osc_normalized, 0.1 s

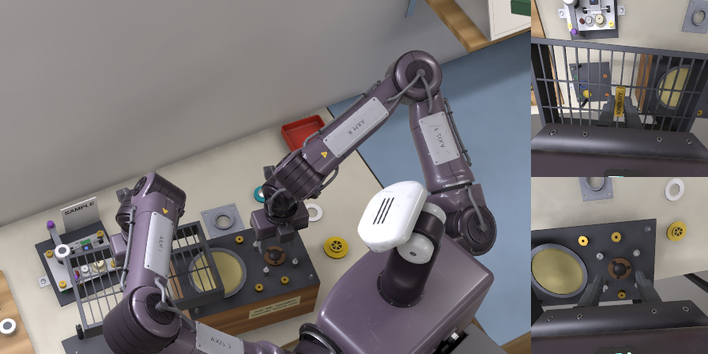R 369 -45 196, -1 0 -100, -41 -91 1, 52. L 485 216 245, 0 0 -100, -41 -91 0, 14. Base. Camera -234 713 1802, 38 -44 -82, -69 -72 7

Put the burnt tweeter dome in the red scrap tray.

[0.001, 0.001, -0.069, 0.000, 0.000, 0.000, 0.05, 0.000, 0.000, 0.000, 0.000, 0.000, 0.000, 1.00, 0.000, 0.000, 0.000]
